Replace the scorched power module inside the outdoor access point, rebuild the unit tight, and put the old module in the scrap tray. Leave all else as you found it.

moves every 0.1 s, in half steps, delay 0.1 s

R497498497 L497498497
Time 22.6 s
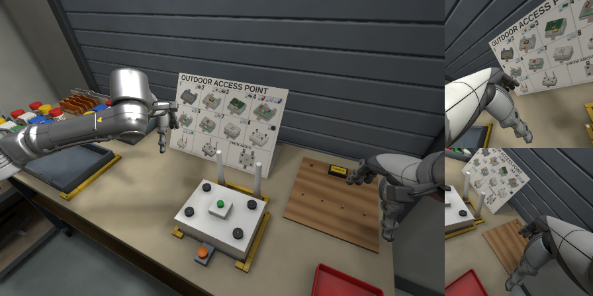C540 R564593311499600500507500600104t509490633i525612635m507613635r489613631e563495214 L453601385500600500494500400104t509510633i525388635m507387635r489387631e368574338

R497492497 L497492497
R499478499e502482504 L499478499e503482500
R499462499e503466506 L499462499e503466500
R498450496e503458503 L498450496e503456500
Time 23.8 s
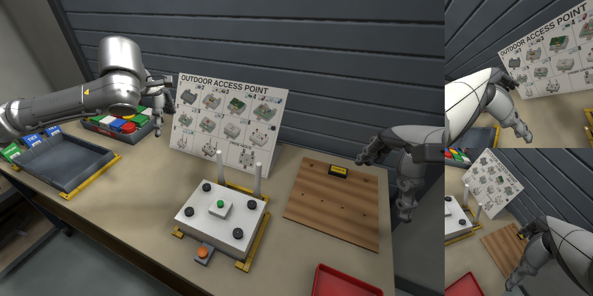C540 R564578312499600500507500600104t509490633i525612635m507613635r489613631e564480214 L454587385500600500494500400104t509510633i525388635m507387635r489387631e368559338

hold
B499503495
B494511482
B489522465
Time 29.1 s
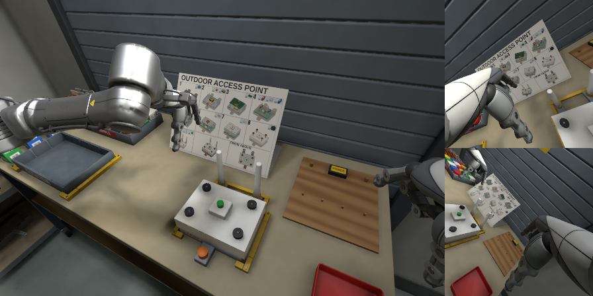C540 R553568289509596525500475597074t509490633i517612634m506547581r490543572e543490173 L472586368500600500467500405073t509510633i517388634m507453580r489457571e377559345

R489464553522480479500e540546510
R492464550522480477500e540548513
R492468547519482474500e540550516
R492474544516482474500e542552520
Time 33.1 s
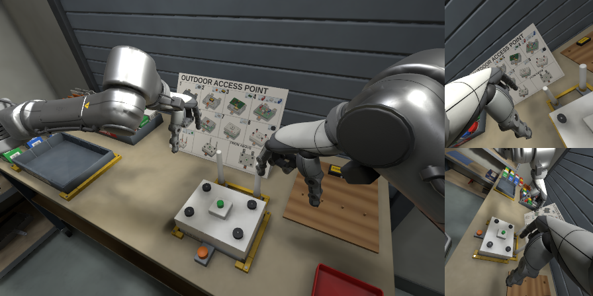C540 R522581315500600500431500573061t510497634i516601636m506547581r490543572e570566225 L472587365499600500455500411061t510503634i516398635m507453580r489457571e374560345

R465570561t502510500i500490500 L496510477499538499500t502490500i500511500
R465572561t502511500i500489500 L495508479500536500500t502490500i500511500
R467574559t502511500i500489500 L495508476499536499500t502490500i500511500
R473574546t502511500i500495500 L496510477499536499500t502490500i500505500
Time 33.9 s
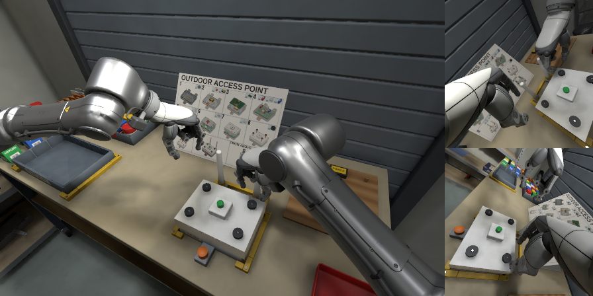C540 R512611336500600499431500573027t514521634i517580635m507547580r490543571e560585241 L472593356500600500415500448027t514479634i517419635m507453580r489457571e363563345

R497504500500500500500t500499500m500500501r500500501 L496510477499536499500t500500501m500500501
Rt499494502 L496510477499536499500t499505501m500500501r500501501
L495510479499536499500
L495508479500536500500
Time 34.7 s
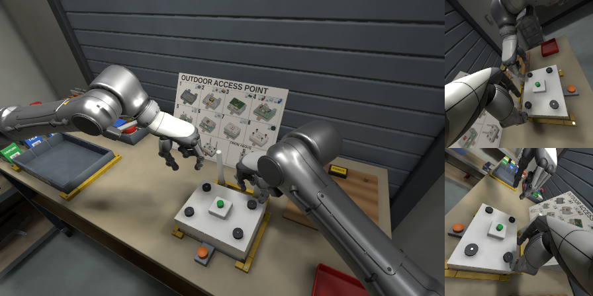C540 R512613336500600500431500573024t514523634i517578635m507547580r490543571e559586241 L471598347500600500400500502023t514477634i517422635m507453580r489457571e360564345

L496510477500536500500
L496510477500536500500
L496510477500538500500
L496508477499538501500
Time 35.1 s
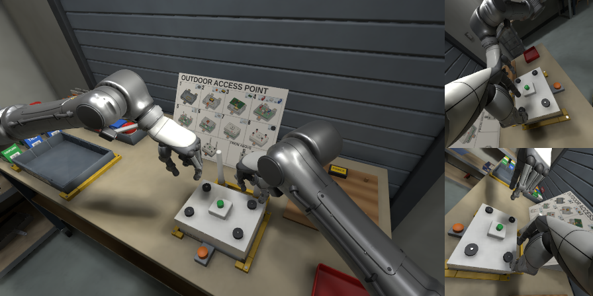C540 R512613336500600500431500573024t514523634i517578635m507547580r490543571e559586241 L471600343500600500404500529023t514477634i517422635m507453580r489457571e361564345

L496508477499536501500
L498510479500536500500
L496510477499536499500
L495510479500536500500
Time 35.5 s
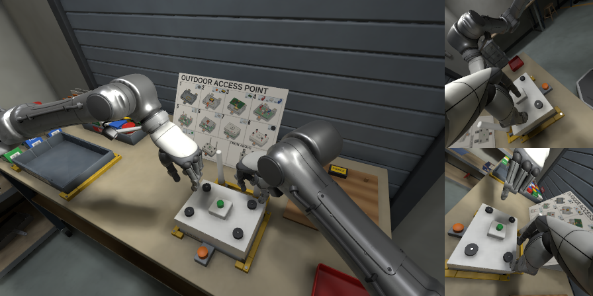C540 R512613336500600500431500573024t514523634i517578635m507547580r490543571e559586241 L471603338500600500416500555023t514477634i517422635m507453580r489457571e366565344

L496512480500536500500
L498512482500536500500
L497514486499536501500
L497516489499538501500
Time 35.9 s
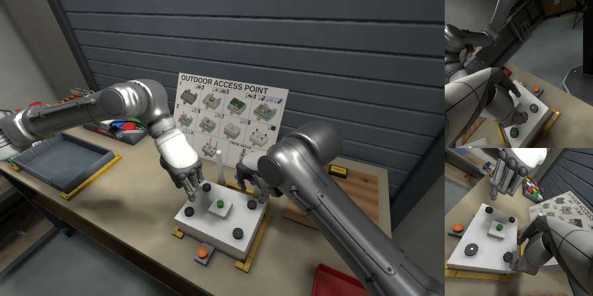C540 R512613336500600500431500573024t514523634i517578635m507547580r490543571e559586241 L471606334500600500434500575023t514477634i517422635m507453580r489457571e371566344

L498518493500536500500
L498520496500536500500e537500496
L497520497500536500500
L496516499501530501500
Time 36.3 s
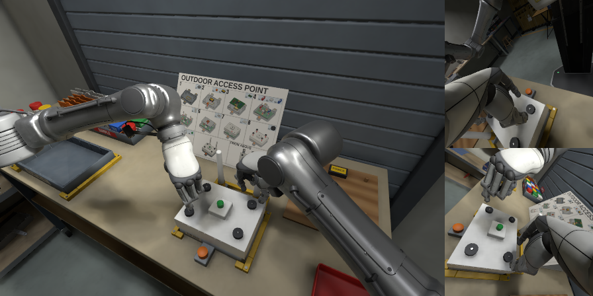C540 R512613336500600500431500573024t514523634i517578635m507547580r490543571e559586241 L471610333500600499458501591023t514477634i517422635m507453580r489457571e378567343

L497514497501524501500
L497508500500514500500
hold
hold
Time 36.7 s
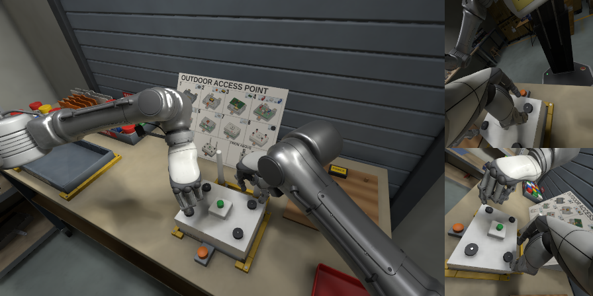C540 R512613336500600500431500573024t514523634i517578635m507547580r490543571e559586241 L471613333500600499475501597023t514477634i517422635m507453580r489457571e383568342

L497498497
hold
hold
hold
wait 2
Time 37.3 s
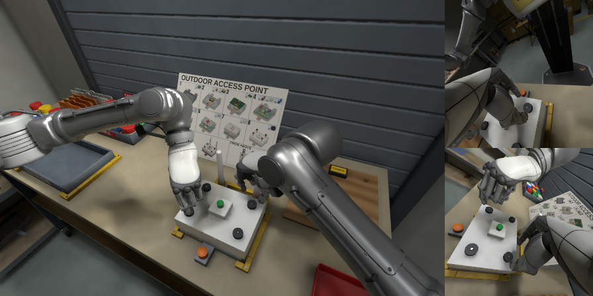C540 R512613336500600500431500573024t514523634i517578635m507547580r490543571e559586241 L471613333500600499475501597023t514477634i517422635m507453580r489457571e383568342

L494496497
hold
hold
hold
R497506497 L497508497
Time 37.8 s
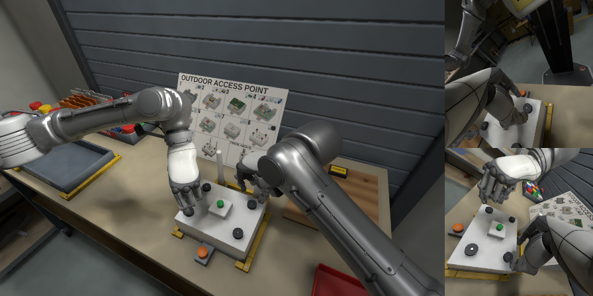C540 R512613336500600500431500573024t514523634i517578635m507547580r490543571e559586241 L470613333500600499475501597023t514477634i517422635m507453580r489457571e383568342

R498516496 L497518497
R497528494 L498528496
R497536494501498499500 L498534496501500499500
R496532496 L498532496
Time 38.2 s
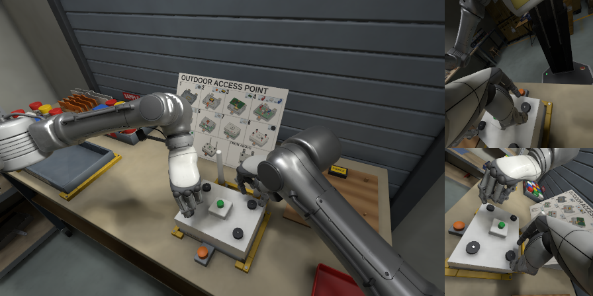C540 R512617336500600500431500573024t514523634i517578635m507547580r490543571e559588240 L470617332500600499475501597023t514477634i517422635m507453580r489457571e383570342

R497520497 L500522497
R497508497 L499510499
hold
R497498497
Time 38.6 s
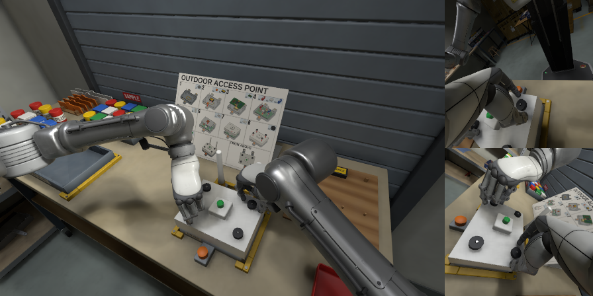C540 R512623336500600500431500572024t514523634i517578635m507547580r490543571e558591238 L471622332500600500475500597023t514477634i517422635m507453580r489457571e383573341

hold
Rt500503500i499498500 Lt500498500i499502500
Rt501507500i499495500 Lt501495500i500505500
Rt502510500i500492500 Lt502492500i500508500
Rt501505500i500494500 Lt502490500i500505500
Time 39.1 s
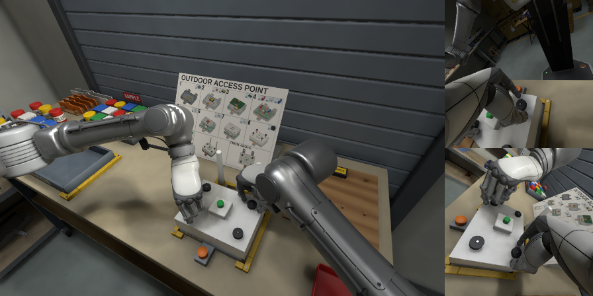C540 R512623335500600500431500572018t515527634i516576636m507547580r490543571e558591238 L471622332500600500475500597019t515474634i516424636m507453580r489457571e383573341

Rt501504500i500494500 L497498497t501497500i500505500
Rt500500499i500499500 Lt500501500
Rt501507498i501493498m500500499r500500499 Lt500495498i500507498m500500499r500500499
Rt501516495i502486495m500500497r500500497 Lt501486496i502514495m500500497r500500497
Rt502524492i503478492m500500496 Lt502477493i503521492m500500496
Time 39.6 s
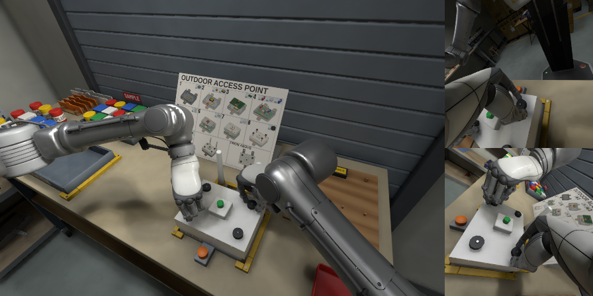C540 R512623335500600500431500572011t515531634i517569635m507547580r490543571e558591238 L471622332500600500475500597012t515471634i517431635m507453580r489457571e383573341

Rt502524492i503478492r500500497 Lt502476492i504521492r500500497
R497496500500494500500t502524492i504478492m500500497r500500497 L497496497501492501500t502476492m500500497r500500497
R497498500500458500500t502524492m500500497r500500497 L497498497501456501500t502476492i503521492m500500497r500500497
R499498499500420500500t502525491m500500497r500500497e489474556 L496498499500420500500t502476492i502521492m500500497r500500497e425514504
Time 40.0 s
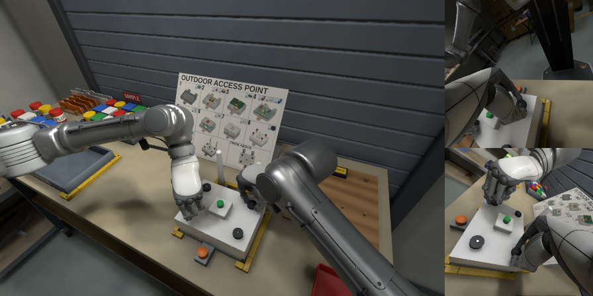C540 R512623335500600500429500571009t516533634i517567635m507547576r490543567e558591238 L471622332500600500473500596009t515469634i518434634m507453576r490457567e382573341

R496498499499402499500t502525491m500500497r500500497 L494498500500402497500t502476492m500500497r500499497
R494498500500396500500t502524492m500500497r500501497 L496498499501396499500t502476492m500500497r500499497
R496498499500396500500t502524492m500500497r500501497 L496498499501396499500t502477492m500500497r500499497
R496498499499404499500t502524492m500500497 L497498497500406497500t502477492m500500497r500499498
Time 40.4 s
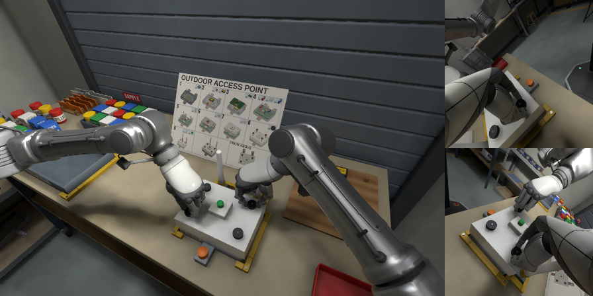C540 R512623335500600501401500512008t516533634i517567635m507548572r490544563e555584252 L471622332498600501419498558009t516468633i517433635m507453572r489456563e366576341

R497498500497440500500t502524491m500500497r500501498 L497498497498440496500t502477492m500499497
R497498500497478500500t502524491m500501498 Lt502477492r500499499
Rt502524492r499502499 L497498497501496499500t502477492r499499499
Rt502524492m500501499 Lt502478492m500499499r499498499
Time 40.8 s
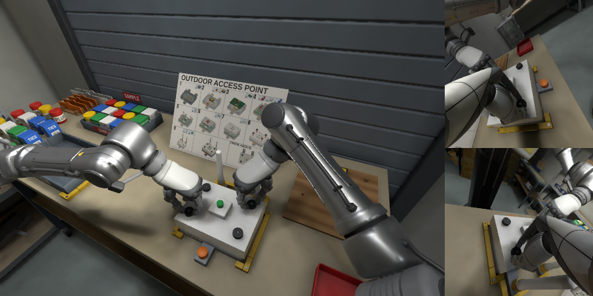C540 R512623335499600500406499467008t516533634i517567635m507548568r490545561e550581263 L471622332500600500401500517009t516468633i517433635m507452568r489455561e359581339

R496498499t502524492 Lt501477492
Rt502518494i502484494 Lt501483495i503517494
Rt501506498i501494498 Lt500494499i501506499r500501500
Rt500499500i500501500m500500501 Lt500501500i500499500m500501501
hold
Ri500501500 L497498497t500501500
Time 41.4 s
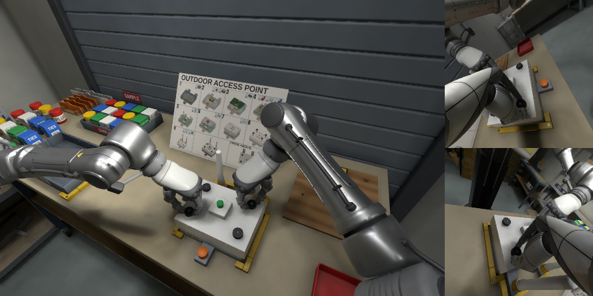C540 R512623335500600500406500467011t515531634i518568635m507549568r489547560e550581263 L471622332500600500401500517011t515469634i516431635m507451567r489454560e359581339

Rt500500499i500501500 Li500500499
R497498497500502500500t500499500i500502500 L497498497t500501500
R497498497500516500500 L494496483500506500500
R497498500501528499500i500501500 L488496472500510500500
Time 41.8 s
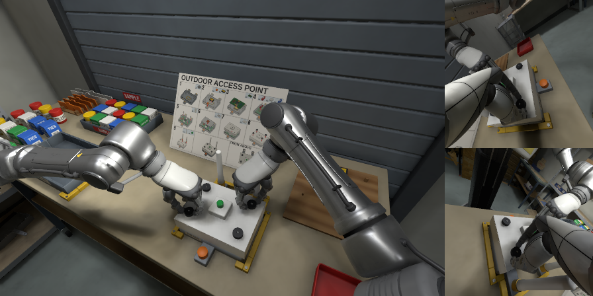C540 R512623336500600500405499469014t515529634i517570635m507549568r489547560e550581263 L470622331500600500401500517013t515470634i516430634m507452568r489454560e359581339

R496496513501522499500i500499500 L481496477500508500500i500500501r500500501
R495494526i500499500 L474498495i500499501m500501505r501502505
R510494528i499500500m500499504r501498504 L482498537i500498501m500501507r501503507
R527498515t500499500i499502500m500498507r500499506 L500498568t500501500m500501505r501502507
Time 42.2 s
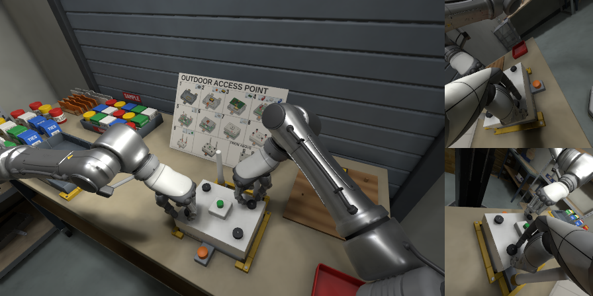C540 R511622339500600500402500481014t515529634i517570635m507549569r489546560e550581263 L467622329500600500402500522013t515470634i516429635m507453571r489456563e356581339

R527498471m500499508r500499506 L532498551m500500506r500500505
R513500433r500499506 L553500511i499512498
R476500434 L538498453m500500502
R446498464i502490499m500500502 L507496422i500501500m500500502r500500501
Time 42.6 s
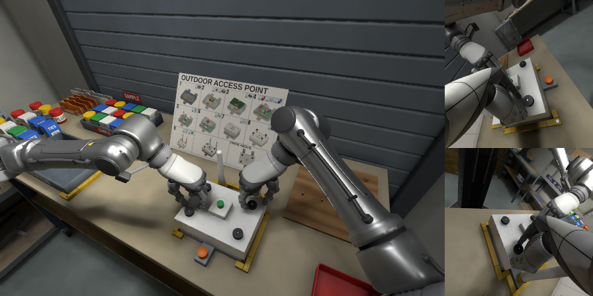C540 R515622333500600500402500481018t515528634i516577636m507547577r489544568e553581258 L474622336500600499402500522014t515471634i516428635m507453578r489456570e361579340

R447496522i500497500 L466496446i500499500r500500501
R474498566t500501500m500500502r500500501 L442498495t502489499
R512498566t501508499i499501500 L458500548t501496500r500500501
R548500531t502511499i500501500 L489502574t500499500m499499501
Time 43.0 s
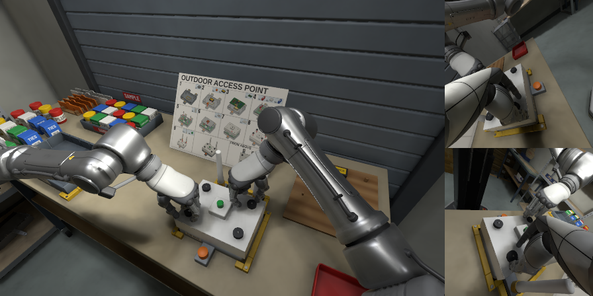C540 R508622338500600500402500481020t514524635i516572635m507547579r489544570e550582262 L467622329500600501402500522014t515471634i517427635m507454579r489456570e357581339

R550498470t501504500 L531500548
R523498428t500501500m500500501 L555500502i500513499
R476498432t500499500 L539496449i500505499
R445498465i502491499 L506496423i500501500
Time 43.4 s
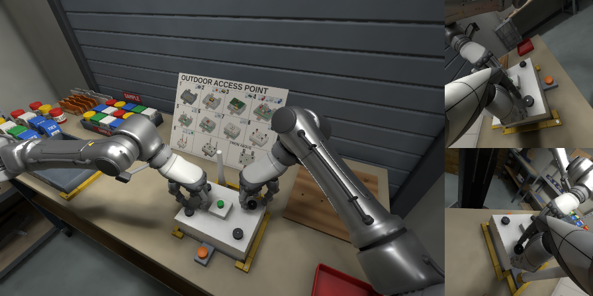C540 R515622333500600500402500481016t515530634i516577636m507547579r489544570e553582258 L474622335500600499402500522014t515471634i517428635m506453580r489456571e361579340

R446498526t500499500i500497500r500499501 L464498448
R474498569i500499500 L442500495t502489499
R514498567500498503500 L458500548t501496500
R546500529t502511499 L489500574t500499500
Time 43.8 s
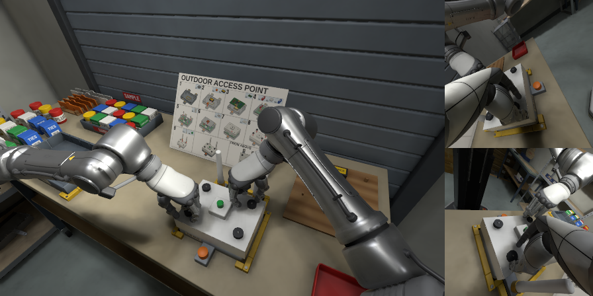C540 R509622338500600500402500481020t514524635i517572635m507547580r489543571e550583262 L467622329500600501402500522014t515471634i517428635m506453580r489456571e357581339

R550498470t501503500 L531498548t500501500
R523498428e540502439 L555500502i499513498
R476498432t500499500 L539496449i500505499
R445498465t500499500i502491499 L506496423i500501500
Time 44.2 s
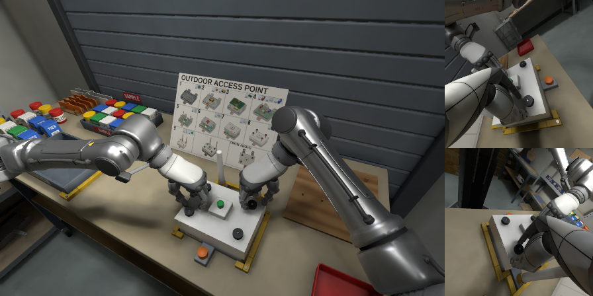C540 R515622332500600500402500481016t515530634i516577636m507547580r489543571e553581258 L474622335500600499402500522015t515471634i517428635m506453580r489456571e361579340

R446498526i500498500 L464498448
R474498569 L442500495t502489499
R514498567t501508499 L458500548
R546500532t502511499 L489500574t500499500
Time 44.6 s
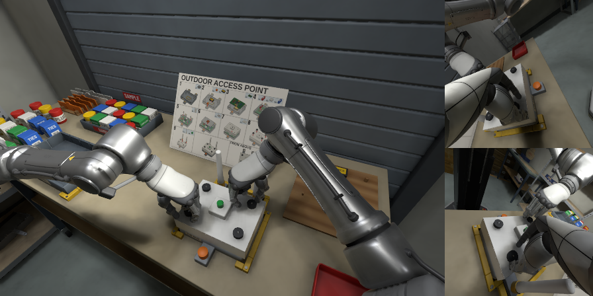C540 R509622338500600500402500481020t514524635i517572636m507547580r489543571e550582262 L467622329500600501402500522015t515471634i517427635m506453580r489456571e357581339

R550498470t501504500 L530498547i499503499
R523498428t500501500 L554500504i499512498
R476498432t500499500 L539496449
R445498465i502491499 L507496422i500501500
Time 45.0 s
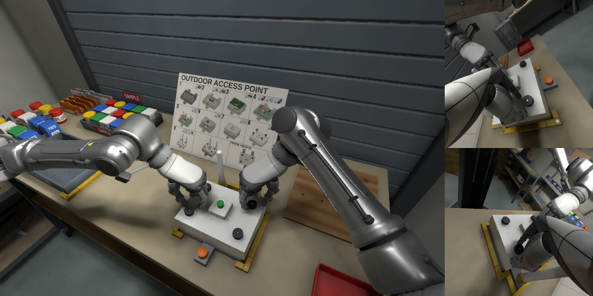C540 R515622332500600500402500481016t515530634i516577636m507547580r489543571e553582258 L474622335500600499402500522015t515471634i517427635m506453580r489456571e361579340

R446496526t500499500i500497499 L466498449
R474498569i500500499 L442500495t502489499
R514498567i499501500 L456500547
R546500532t502511498 L489500574t500499500
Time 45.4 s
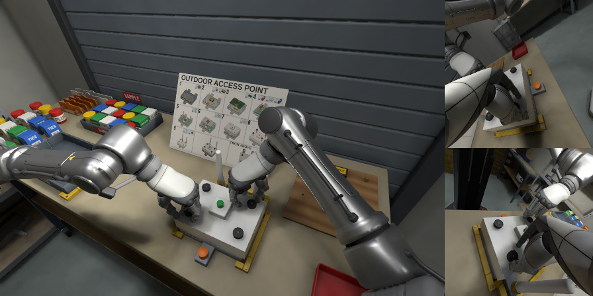C540 R509622338499600500402499481020t514524635i517572635m507547580r489543571e550583262 L467622329500600501402500522014t515471634i517427635m506453580r489456571e357581339

R548498471t501504499 L531498548t500501500i499502500
R523498428t500501500 L554500504i499512499
R478498433t500499500i501496499e527508454 L539496449
R445498465i502491499 L506496423i500501500
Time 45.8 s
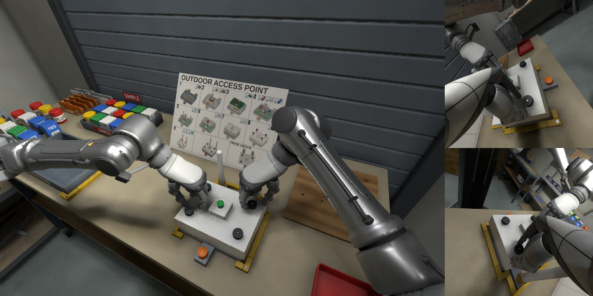C540 R515622332500600500402500481016t515530634i515577636m507547580r489543571e553582258 L474622335500600499402500522015t515471634i516427636m506453580r489456571e361579340

R446498526t500499500i501497499 L466498449
R474498569i500499500 L443500496t502489499
R514498567 L456500547
R548500531t502511499 L489500574t500499500
